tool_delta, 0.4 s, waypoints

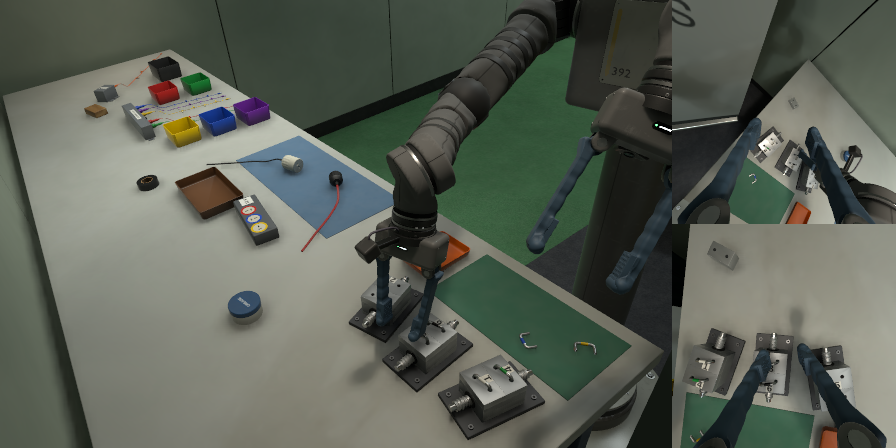R 35 582 519, -16 97 -21, -79 0 62, 42. L 210 348 377, -50 79 -36, -84 -33 43, 70. Camera 667, -7 59 80, 99 11 0

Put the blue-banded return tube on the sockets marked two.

R496500509500500500500
